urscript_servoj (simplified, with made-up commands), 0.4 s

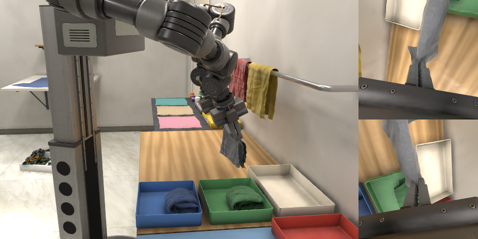R joints 75 20 -106 96 -48 -31 43, 547 -71 204, 36 24 -90, 84 34 42, 4. L joints 84 -2 -123 101 -70 -35 127, 490 63 203, 42 9 -90, -84 -34 -43, 3. Torso joints 941. Base. Camera 580 -1054 537, -23 93 -28, 97 24 1
right: servoj([1.3172, 0.3490, -1.8569, 1.6821, -0.8372, -0.5490, 0.7527])
right: rq_move(246)
left: servoj([1.4711, -0.0295, -2.1545, 1.7559, -1.2172, -0.6067, 2.2117])
left: rq_move(247)
set_torso([0.941])
set_base([0.000, 0.000, 0.0000])

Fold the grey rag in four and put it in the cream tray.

right: servoj([1.3169, 0.3443, -1.8563, 1.6793, -0.8405, -0.5505, 0.7569])
right: rq_move(255)
left: servoj([1.4715, -0.0246, -2.1566, 1.7605, -1.2138, -0.6125, 2.2077])
left: rq_move(255)
set_base([0.000, 0.000, -0.0529])
